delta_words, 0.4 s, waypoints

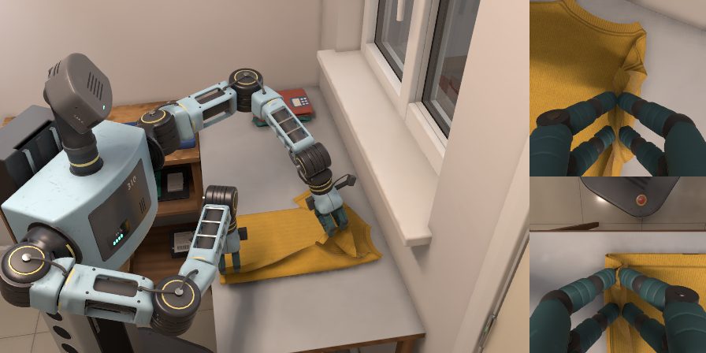R -126 1069 903, 1 100 -9, -14 9 99, 0, tips 18 -7 132, 19 8 131, -19 11 131, -19 -6 132. L 150 1009 980, 27 96 -9, 37 -19 -91, 0, tips 18 7 131, 19 -8 131, -19 -8 132, -19 8 132. Base. Camera 1119, -2 65 76, 100 3 0

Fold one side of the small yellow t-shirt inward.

R left 2 down 7 away 12 tipaway 1t500528482i500461472m500461473r500536471 L left 6 down 25 away 33 tipnear 4 ccw 9 tipleft 2t501473483i500538472m500539471r500463472 B500500500
